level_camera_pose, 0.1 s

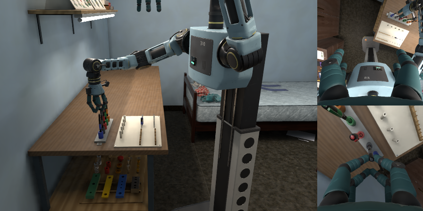R -304 468 1206, 3 100 -1, 82 -4 -57, 5, tips 19 -8 130, 19 13 131, -19 5 129, -19 -5 130. L -37 -6 1006, 0 100 0, -32 0 95, 112, tips 19 66 131, 19 -66 131, -19 -66 131, -19 66 131. Base. Camera 614, 0 35 94, 100 0 0
R424617552503600499582496443005t500500500i500500500m500500500r500500500 L491499502500600500468500595112t500500500i500500500m500500500r500500500 B500500500

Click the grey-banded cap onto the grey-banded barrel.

R424617552503600498582496443000t500504498i500492497m500494497r500506497 L490499502500600500468500595112
